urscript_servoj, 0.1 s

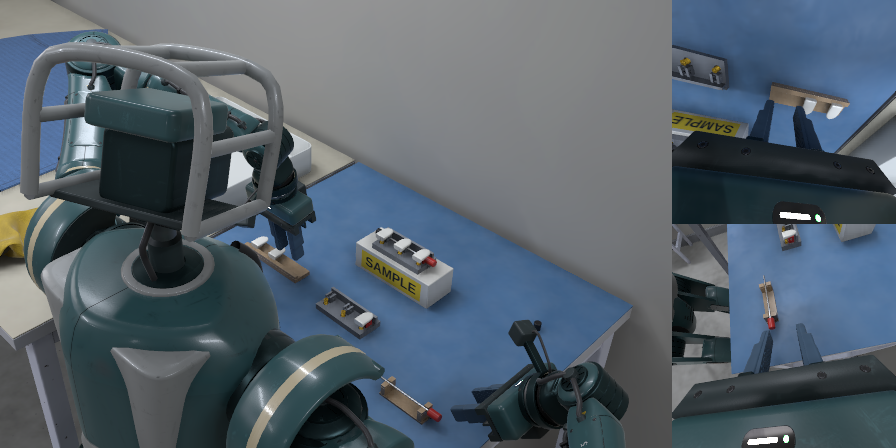R joints 94 92 -99 126 -50 61 -68, 322 -231 58, 2 74 -67, 100 -1 1, 34. L joints 127 51 -122 130 96 -71 74, 375 192 59, 18 -1 -98, -1 100 -1, 28. Torso joints 246. Base. Camera -354 -643 903, 57 57 -58, 71 -70 2
servoj([1.6357, 1.5993, -1.7218, 2.2016, -0.8660, 1.0699, -1.1860]) # right
rq_move(176) # right
servoj([2.2209, 0.8934, -2.1372, 2.2701, 1.6823, -1.2381, 1.2876]) # left
rq_move(189) # left
set_torso([0.246])
set_base([0.000, 0.000, 0.0000])

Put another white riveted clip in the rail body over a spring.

servoj([2.2400, 1.0067, -2.1647, 2.2681, 1.6603, -1.2863, 1.1888]) # left
